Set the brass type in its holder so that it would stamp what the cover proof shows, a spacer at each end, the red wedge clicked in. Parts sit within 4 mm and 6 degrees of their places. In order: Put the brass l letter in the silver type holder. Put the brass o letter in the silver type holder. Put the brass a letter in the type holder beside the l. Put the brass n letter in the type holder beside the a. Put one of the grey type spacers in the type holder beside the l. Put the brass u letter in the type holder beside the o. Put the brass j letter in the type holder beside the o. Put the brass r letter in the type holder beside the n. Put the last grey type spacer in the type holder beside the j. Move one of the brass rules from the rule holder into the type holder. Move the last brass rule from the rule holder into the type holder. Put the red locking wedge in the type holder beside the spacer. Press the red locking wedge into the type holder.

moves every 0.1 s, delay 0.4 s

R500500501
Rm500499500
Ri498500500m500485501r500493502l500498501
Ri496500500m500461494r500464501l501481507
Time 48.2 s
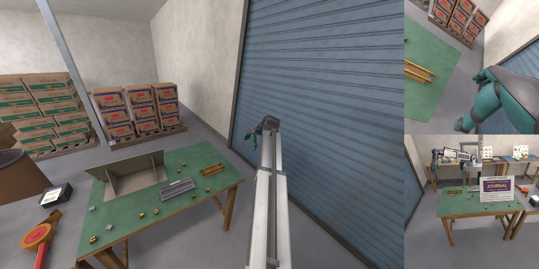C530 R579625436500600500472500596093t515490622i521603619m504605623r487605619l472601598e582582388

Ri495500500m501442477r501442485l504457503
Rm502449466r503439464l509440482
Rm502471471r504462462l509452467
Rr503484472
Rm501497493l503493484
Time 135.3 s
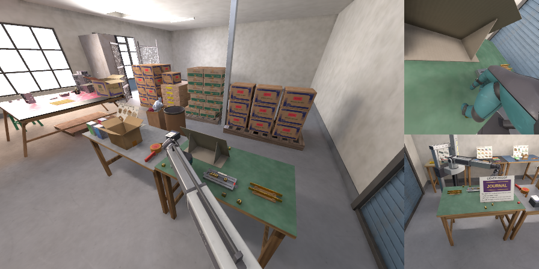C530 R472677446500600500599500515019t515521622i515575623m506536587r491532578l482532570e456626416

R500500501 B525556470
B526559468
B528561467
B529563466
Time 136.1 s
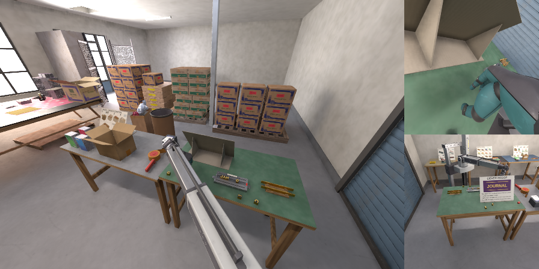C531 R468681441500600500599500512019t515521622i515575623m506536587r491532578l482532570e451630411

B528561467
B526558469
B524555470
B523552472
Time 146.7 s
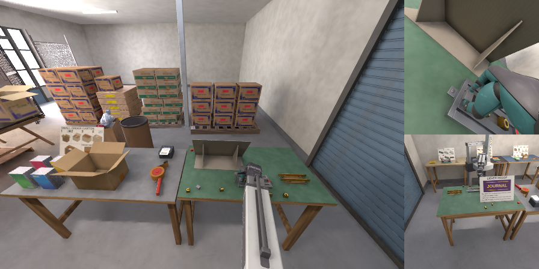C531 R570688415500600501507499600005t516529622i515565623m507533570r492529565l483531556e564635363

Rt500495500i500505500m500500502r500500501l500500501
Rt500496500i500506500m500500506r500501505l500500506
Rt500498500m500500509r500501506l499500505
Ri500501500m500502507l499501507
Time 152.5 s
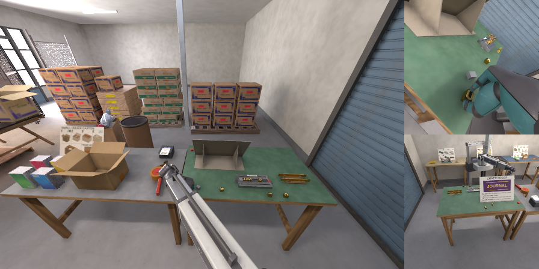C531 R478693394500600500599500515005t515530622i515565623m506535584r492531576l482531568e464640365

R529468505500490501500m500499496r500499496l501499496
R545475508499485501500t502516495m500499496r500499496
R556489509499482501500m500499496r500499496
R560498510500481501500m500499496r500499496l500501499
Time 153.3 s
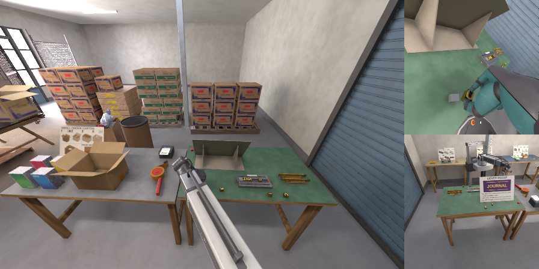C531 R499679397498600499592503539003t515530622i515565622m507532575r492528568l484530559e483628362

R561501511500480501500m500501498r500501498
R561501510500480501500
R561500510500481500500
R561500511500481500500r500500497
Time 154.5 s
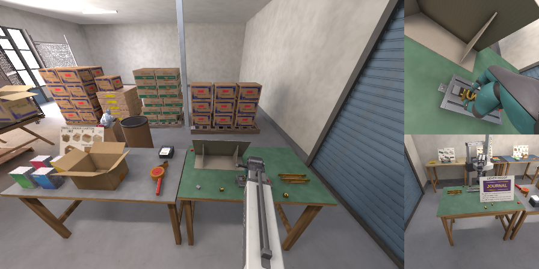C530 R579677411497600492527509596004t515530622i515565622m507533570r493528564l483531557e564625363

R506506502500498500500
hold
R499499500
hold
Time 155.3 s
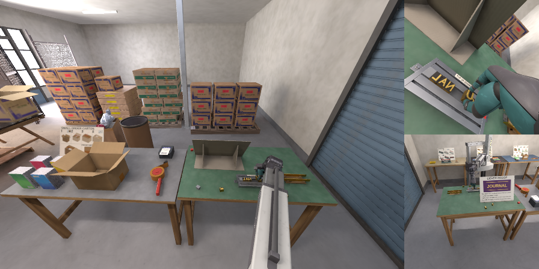C530 R591681414499600490505510599004t515530622i515565622m507533570r493528564l483531557e582628369

hold
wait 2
R500501502
R500503502
R500504502
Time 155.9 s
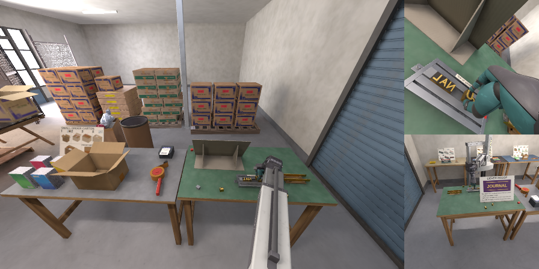C530 R590681414499600490505510599004t515530622i515565622m507533570r493528564l483531557e582628369

R500505502
R500506502
R500506501
R500505501
R501504501
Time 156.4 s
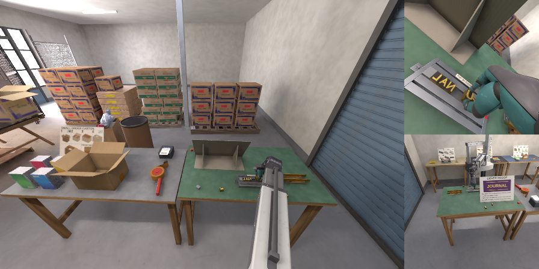C530 R591682414499600490505510599004t515530622i515565622m507533570r493528564l483531557e582629369

R501503502
R501502502503500500500
R500502500505500499500
R500503498506500499500
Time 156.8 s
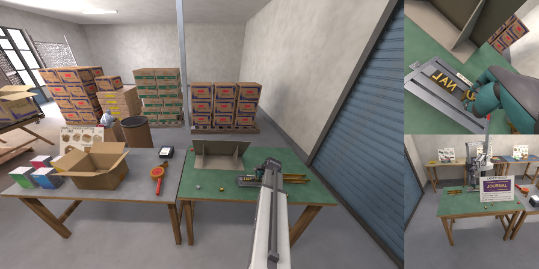C530 R591685415499600490505510599004t515530622i515565622m507533570r493528564l483531557e582631369

R500504498507500500500
R501503499505500500500
hold
hold
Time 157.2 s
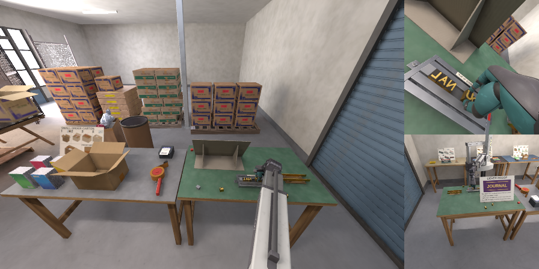C530 R597686415499600494504506600004t515530622i515565622m507533570r493528564l483531557e589633369

Rt501514495i502487497
Rt501506498i501495499r500500499l501500500
Rt500499500i500501500r499500500l499500500
Rr499500500l500500501
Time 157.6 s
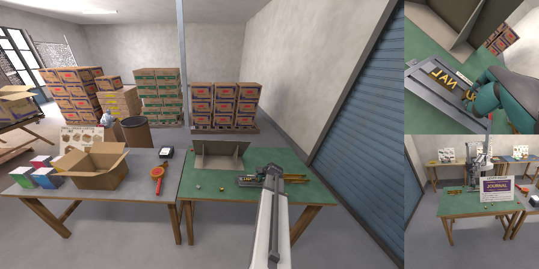C530 R592687414499600501505499600004t515530622i515565622m507533570r493528564l483531557e582635364

Rt500499500r500500499l500500501
Ri500501500r501500500l501500500
Rt500498500i500502500
Rt500497500i500503500
Rt500498500i500502500
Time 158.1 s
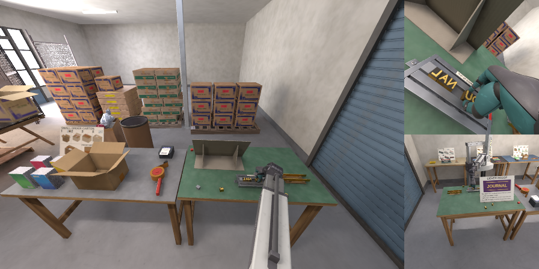C530 R592687414499600501505499600007t515528622i515567623m507533570r492528564l483531557e582635364

Rt500497500i500502500m500501505r499501505l500501504
R499499500m500501510r499501506l500500505
R500490499500501500500m500500510l499501509
R501480498500504500500t500498500i500502501m499502509r499502507l499500505
R503480493500514500500t500497500i500504501m499503505r499502506l500500506
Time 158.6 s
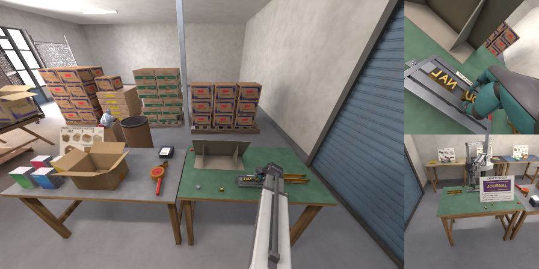C530 R592687414499600501505499600011t515526622i515569623m507533570r493528565l483531556e582635364

R505485486500526500500t500497500m499503505r499502506l500500505
R507492482499532500500l500501506
R508498481499534500500l500501502
R508500481499535499500m500500502l500501502
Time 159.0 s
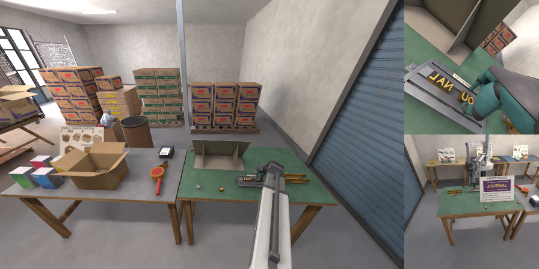C530 R592682413499600501511499599015t515523622i515572623m507534582r492530573l482531564e582631363

R507500481499535499500
R508500481500534499500
R508501481500534499500
R508501481499535500500
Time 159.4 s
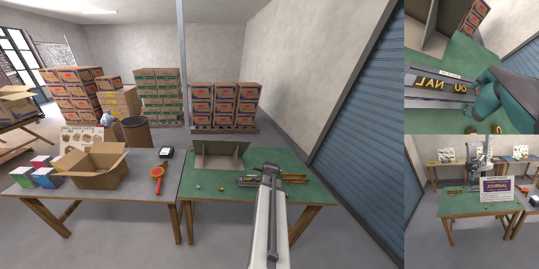C530 R601679406499600501555500584019t515521622i516574623m506536586r491532578l482532569e580628358

R508501481498535500500
R508502482499534500500
R508504483499532500500
R506511487498525500500
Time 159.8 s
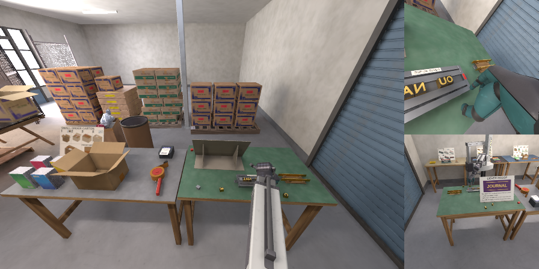C531 R604680394500600501589500545020t515521622i516574623m506536587r491532578l482532570e572630354

R503517492498515500500
R501514497499507500500
hold
hold
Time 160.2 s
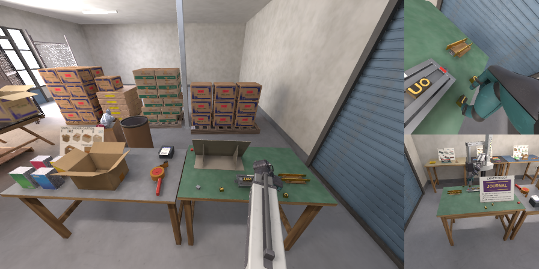C531 R608682386500600501600501497020t515521622i516574623m506536587r491532578l482532570e571630359

hold
hold
R501507502500502500500
R501513503500503500500
R501515502
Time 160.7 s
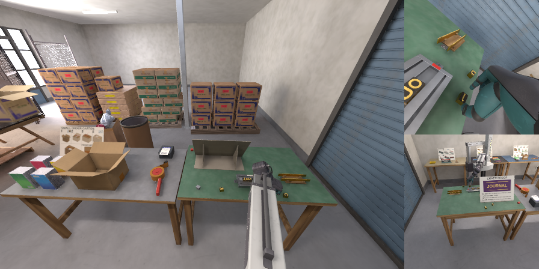C531 R609686385500600500599500488020t515521622i516574623m506536587r491532578l482532570e572634361

R500512501
R500507501
hold
hold
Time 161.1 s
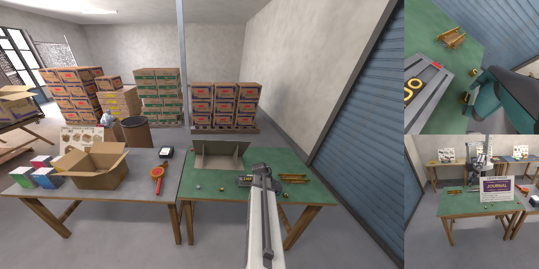C531 R609690385500600500599501485020t515521622i516574623m506536587r491532578l482532570e572636362

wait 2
Rt500503500i500492500
Rt500506500i500489499
Ri500490499
Rt500505500i500494499
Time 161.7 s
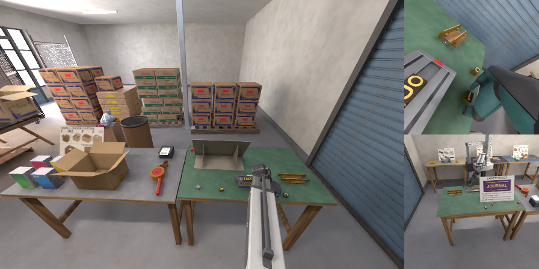C531 R609692385500600500599501485020t515521622i516574623m506536587r491532578l482532570e572639362

Rt500505500i500502500
Rt500503499i500499500
Rt501508498i501492499m500499497r500499497l501500499
Rt501511496i502484497m500498496r500499496l502499496
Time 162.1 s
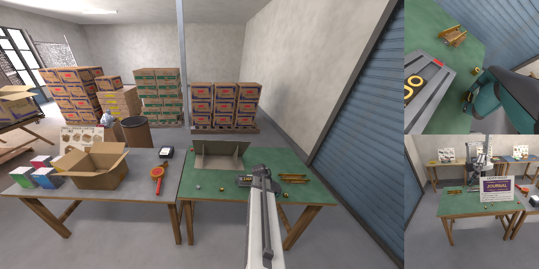C531 R609692385500600500599501485010t515526622i515565623m506536587r491532578l482532570e572639362

R500498500t501513495i502484496m500498496
R500486501t501517495i502484496m501498496r500499496l502499496
R499475503500496500500m501498496r500499496l501499496
R499470509500485501500t502517495m501499496r500499496l501499496
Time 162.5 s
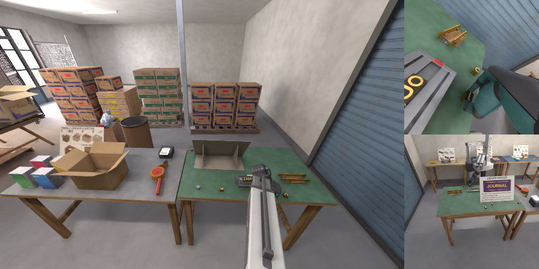C531 R609692385500600500599501485007t515528622i515564623m506536586r491531578l482532569e572639362

R499473515500474501500m500499496r500499496l501500496
R499484518500468501500m500499496r500499496
R499495519500466502500m500499496r500499496l501500498
R500500520499465502500m500499496r500499496l500500498
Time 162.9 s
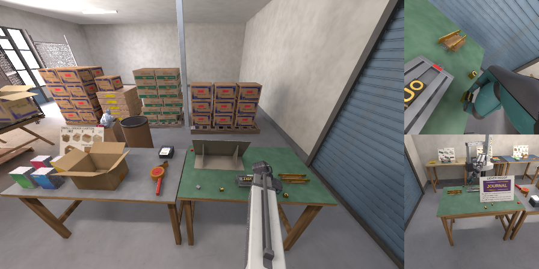C530 R603683388499600500600501491005t515527622i516562622m507533581r491530573l483530563e566633364

R499500520499464502500m500499496r500499496
R499500520500464502500
R499500520500465502500m500500497r500500496l500501499
R499500520499465501500
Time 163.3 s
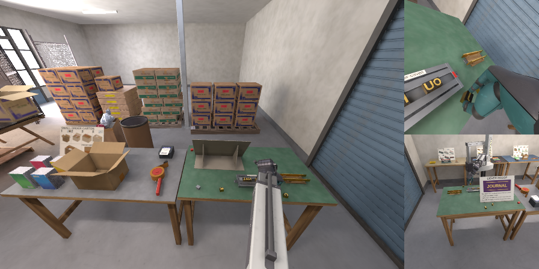C531 R609679394497600498593504538005t515527622i516562622m507532576r491529569l484530559e575628358

R499501520499465501500
R499502520499465502500m500501498r500500497
R499504518499468502500
R499509514499476501500
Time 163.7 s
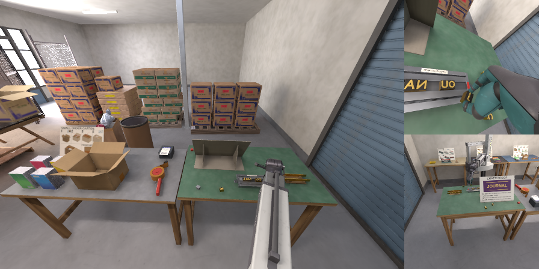C530 R608677405496600494559507580005t515527622i516562622m507532572r492528566l483530557e584625361

R499512509500485501500
R500508504
R500503501500498500500
R499500501500500500500
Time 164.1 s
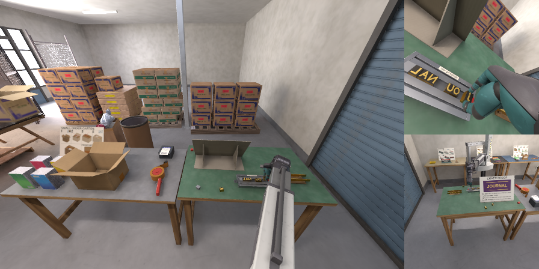C530 R602678412499600491515509598005t515527622i516562622m507533570r492528565l483531556e588625366

hold
hold
R500500501
R500502502
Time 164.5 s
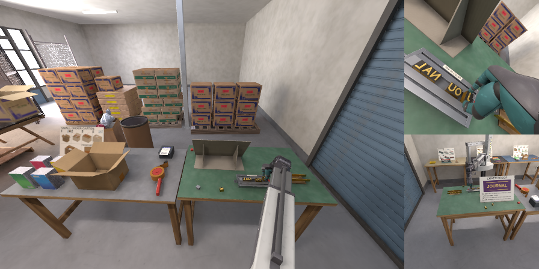C530 R602681413499600490505510599005t515527622i516562622m507533570r492528564l483531556e592628369

R501504503
R501504504
R500504503
R499505502
R499506501
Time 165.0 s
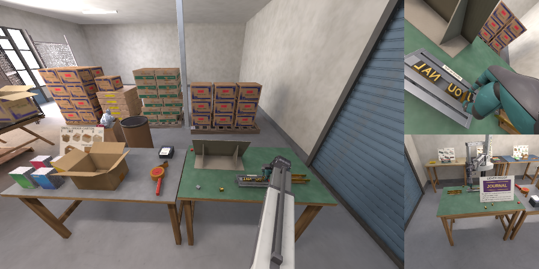C530 R602682414499600491506509599005t515527622i516562622m507533570r492528564l483531556e592628369

R499506501
R499504501
R499503503
R499502502502500500500
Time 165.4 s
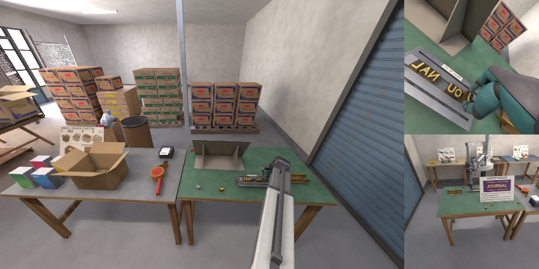C530 R602684415499600491506509599005t515527622i516562622m507533570r492528564l483531556e592630370

R498502500505500499500
R498503499507500499500
R499503498507500500500
R500502499505500500500
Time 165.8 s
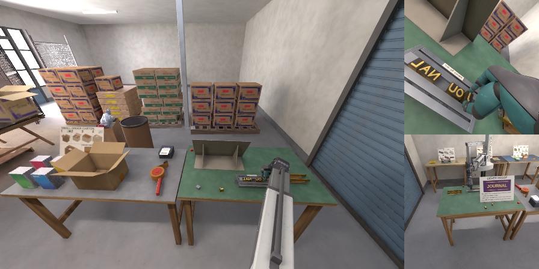C530 R602686415499600491506509599005t515527622i516562622m507533570r492528564l483531556e592632371

hold
hold
R499500501t502516495i502488497
Rt501507498i501494499r500500499
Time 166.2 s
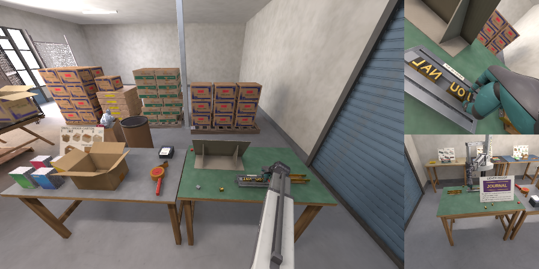C530 R608687415499600500505500600005t515527622i516562622m507533570r492528564l483531556e597634367

Rt500499500i499500500r500500501l499500500
Ri500501500r499500500l500500499
Rr500500499l501500500
Rt500500499i500501500r500500499l501500500
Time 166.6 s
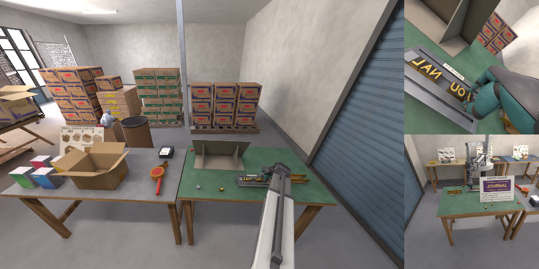C530 R608687415500600501505499600005t515527622i516562622m507533570r492528564l483531556e597635366

Rt500498500i500502500
Rt500496500i499505501m500500503r500500502l500500502
Rt500497500i499506501m500502505r500501505l500500506
R500500499i499506500m500502508r500501505l500501510
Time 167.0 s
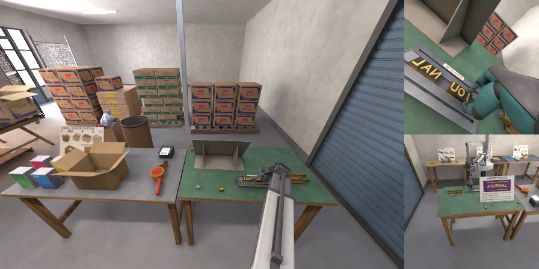C530 R602687415500600501506499600008t515525622i516564622m507533570r492528565l483531556e591635365

R499499497t500501500i500503500m499502511l500500506
R495492497500502500500t500502500r499502505l500500506
R489482498500504500500m500501504r499502505l500500505
R472480496499511500500t500498500i500503500m500501503
